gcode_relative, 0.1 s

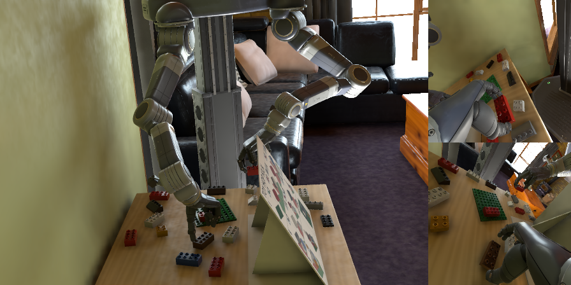R 466 -317 47, 0 0 -100, -56 83 0, 76, tips 15 1 124, 24 92 125, 7 92 126, -10 40 66, -22 39 60. L 247 -29 100, 0 0 -100, 28 96 0, 57, tips 15 -11 124, 24 -83 126, 6 -84 125, -10 -41 57, -22 -41 52. Base. Camera 1775 -781 777, -88 35 -32, 39 92 -8

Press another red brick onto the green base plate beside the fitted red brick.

T1 G91 G1 X0.0 Y0.0 Z0.0 A0.0 B0.0 C0.0 S76.4
T2 G91 G1 X1.8 Y-24.1 Z0.2 A0.1 B0.3 C0.6 S42.8
